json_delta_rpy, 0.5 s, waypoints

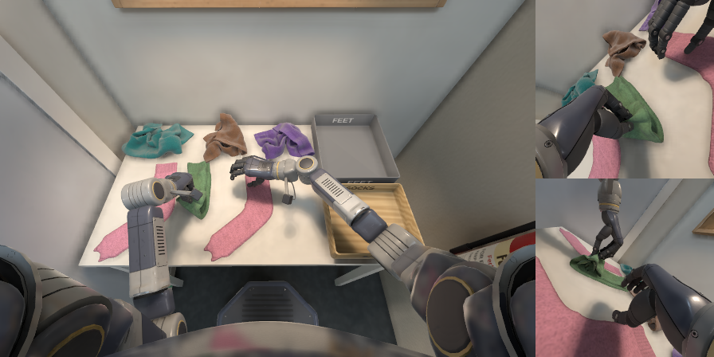R 494 89 865, 12 56 -82, 17 80 57, 50, tips 15 14 125, 21 79 126, 4 79 125, -13 80 122, -27 82 110. L 433 255 865, -4 0 -100, -100 6 4, 2, tips 15 -33 126, 21 -50 125, 4 -51 126, -13 -47 122, -28 -49 109. Base. Head 0 58. Camera 102 0 1508, 53 0 -85, 0 -100 0

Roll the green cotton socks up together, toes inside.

{"right": {"position": {"x": -0.1, "y": 0.1, "z": 0.0}, "grip": 0.52, "thumb": {"thumb_x": 0.1, "thumb_y": 0.1, "thumb_z": 0.0}, "middle": {"middle_x": 0.1, "middle_y": 0.2, "middle_z": -0.1}, "little": {"little_x": 0.1, "little_y": 0.2, "little_z": 0.0}}, "left": {"position": {"x": -4.4, "y": -0.2, "z": 23.4}, "rotation": {"roll": 0.6, "pitch": 13.9, "yaw": 2.0}, "grip": 0.00, "thumb": {"thumb_x": 0.9, "thumb_y": -18.4, "thumb_z": -5.9}, "index": {"index_x": -1.2, "index_y": 8.9, "index_z": -3.0}, "middle": {"middle_x": 0.2, "middle_y": 4.5, "middle_z": -2.3}, "ring": {"ring_x": 0.0, "ring_y": 0.2, "ring_z": -0.1}, "little": {"little_x": 0.1, "little_y": 0.0, "little_z": 0.0}}, "base": {"forward": -0.1, "left": 0.0, "turn_left": 0.0}}
